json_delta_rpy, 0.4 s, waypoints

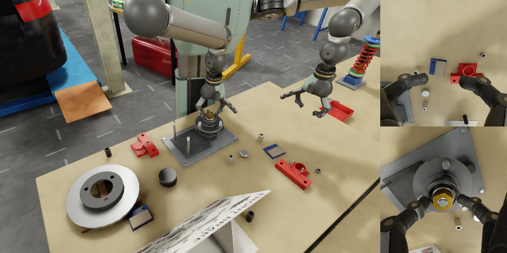R 269 -4 133, 0 -1 -100, -12 99 -1, 41, tips 0 -30 145, 23 98 134, 0 28 147, -23 100 131. L 374 342 194, 0 2 -100, 92 40 1, 42, tips 0 31 129, 23 -103 129, 0 -29 131, -23 -103 129. Base. Camera 968 -192 707, -73 11 -67, 14 99 1

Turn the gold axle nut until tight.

{"right": {"position": {"x": -0.5, "y": -0.3, "z": 0.8}, "rotation": {"roll": 0.1, "pitch": 0.0, "yaw": 51.4}, "grip": 0.33, "thumb": {"thumb_x": 0.0, "thumb_y": 0.3, "thumb_z": 0.0}, "index": {"index_x": 0.0, "index_y": 5.2, "index_z": -4.5}, "middle": {"middle_x": 0.0, "middle_y": 0.5, "middle_z": -0.3}, "ring": {"ring_x": 0.0, "ring_y": 2.1, "ring_z": -1.5}}, "left": {"position": {"x": 0.4, "y": 0.1, "z": -0.2}, "rotation": {"roll": 0.0, "pitch": 0.1, "yaw": -0.7}, "thumb": {"thumb_x": 0.0, "thumb_y": -0.2, "thumb_z": 0.2}, "index": {"index_x": 0.0, "index_y": 0.1, "index_z": 0.1}, "middle": {"middle_x": 0.0, "middle_y": -0.1, "middle_z": -0.1}, "ring": {"ring_x": 0.0, "ring_y": 0.1, "ring_z": -0.1}}, "base": {"forward": 0.0, "left": -0.1, "turn_left": 0.0}}
